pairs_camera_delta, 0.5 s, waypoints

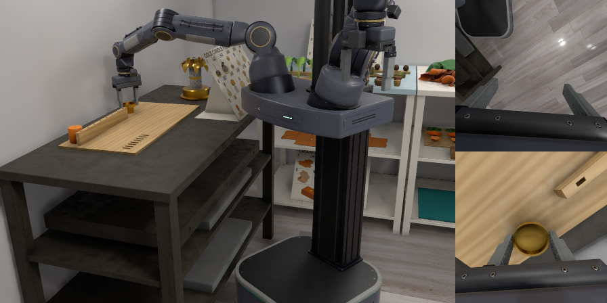R -413 -201 2065, 2 94 35, -79 23 -57, 59. L 311 -161 1117, 3 93 36, 54 29 -79, 110. Base. Camera 581, -3 -93 -35

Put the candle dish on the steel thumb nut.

R: position x=+105 y=-157 z=+56 rotation rx=+0.1 ry=+5.3 rz=+2.2 grip=-8 | L: position x=+0 y=+0 z=+0 rotation rx=+0.1 ry=+0.0 rz=+0.0 | base forward=+0 left=+0 turn_left=+0.0
